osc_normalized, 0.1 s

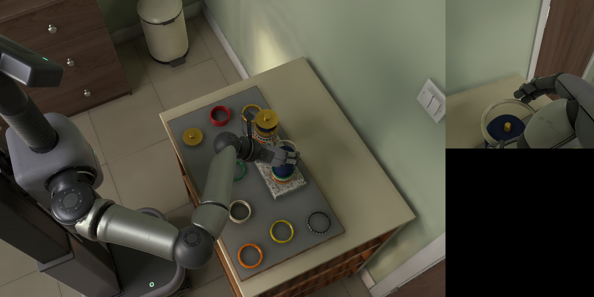R 615 -146 1008, 60 30 -74, 52 -85 7, 62, tips 13 2 104, 20 75 105, 5 78 105, -8 35 50. Base. Camera 272 -633 2117, 15 45 -88, 92 -39 -5

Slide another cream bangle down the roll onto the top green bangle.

[0.000, 0.000, 0.000, 0.000, 0.000, 0.000, -0.16, 0.000, 0.000, 0.000, 0.000, 0.000, 0.000, 0.000, 0.000, 0.000, 0.000, 0.000, 0.000, 0.000, 0.000, 0.000]
